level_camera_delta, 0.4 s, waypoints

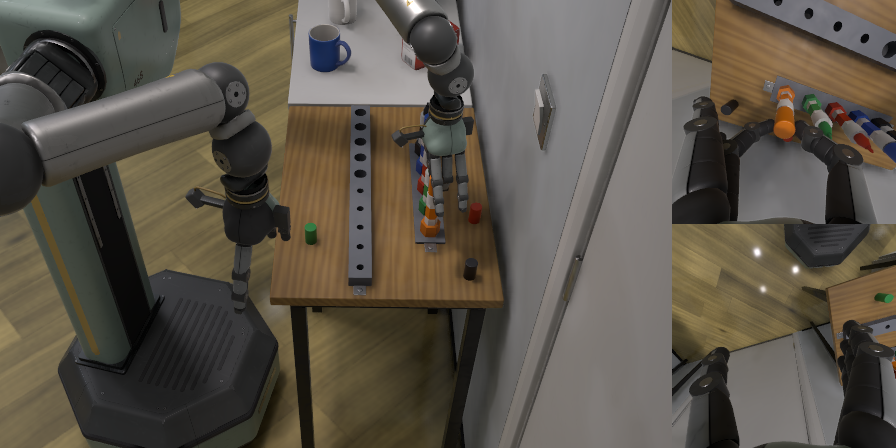R -127 895 764, 0 100 0, 25 0 97, 126, tips 0 -75 145, 23 74 147, 0 74 147, -23 74 147. L 182 1005 1068, -1 100 -3, -23 2 97, 18, tips 0 19 144, 23 -84 143, 0 -16 146, -23 -78 145. Base. Camera 1156, -1 73 69, 100 1 0

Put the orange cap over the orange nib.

R501500500 L501500500500500500502t500501500i500499500m500499500r500500500 B500500500
